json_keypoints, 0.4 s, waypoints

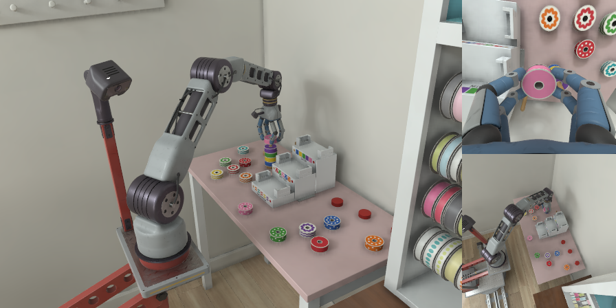R 890 318 175, -1 -1 -100, -14 99 -1, 39, tips 19 -28 146, 18 27 146, -18 28 146, -18 -27 146. Base. Camera 84 -997 856, 38 81 -44, 89 -45 -6
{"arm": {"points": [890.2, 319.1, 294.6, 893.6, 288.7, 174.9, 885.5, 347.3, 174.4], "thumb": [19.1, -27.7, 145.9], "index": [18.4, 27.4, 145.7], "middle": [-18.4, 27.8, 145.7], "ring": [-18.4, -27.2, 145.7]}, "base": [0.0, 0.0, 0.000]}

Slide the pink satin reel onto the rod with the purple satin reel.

{"arm": {"points": [922.3, 373.3, 291.0, 924.0, 351.5, 171.0, 920.6, 395.5, 171.0], "thumb": [18.5, -16.6, 142.7], "index": [18.4, 11.0, 141.1], "middle": [-18.4, 11.3, 141.0], "ring": [-18.4, -10.6, 141.0]}, "base": [-0.1, -0.2, 0.000]}
